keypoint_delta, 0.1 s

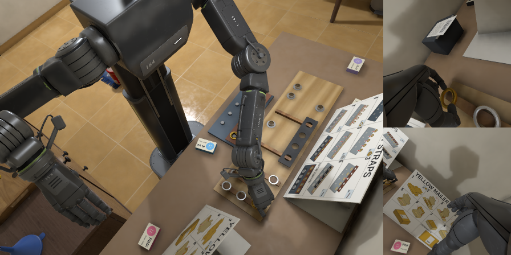R -298 495 155, 0 100 0, 73 0 -68, 81, tips 13 -10 103, 18 89 104, 3 90 105, -11 90 102, -24 88 86. L 65 874 220, 0 100 0, -37 0 93, 18, tips 14 -17 91, 14 -59 92, 6 -37 55, -8 -34 50, -18 -33 45. Base. Camera 1690, -15 84 52, 99 17 0

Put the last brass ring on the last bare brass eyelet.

R500500501501500499501500499 L506465531509500488491500513t500498499i501504499m500499500r500499500l500499500 B500500500
